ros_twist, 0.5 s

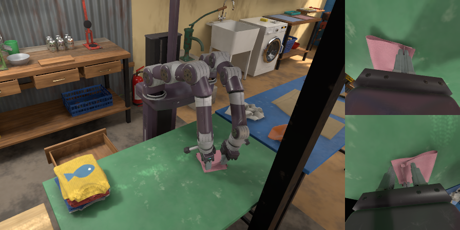R 442 -122 842, -8 27 -96, -93 33 17, 44. L 474 -27 828, -21 -4 -98, 90 -39 -18, 2. Base. Camera 1043 -835 1709, -66 52 -55, 59 81 6

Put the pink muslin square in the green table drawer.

right_twist: {linear: {x: -0.039, y: 0.038, z: 0.050}, angular: {x: -0.01, y: -0.22, z: -0.08}}
right_gripper: {position: 0.044}
left_twist: {linear: {x: 0.000, y: 0.005, z: 0.000}, angular: {x: -0.30, y: 0.08, z: 0.03}}
left_gripper: {position: 0.000}
cmd_vel: {linear: {x: 0.000, y: 0.000}, angular: {z: 0.000}}
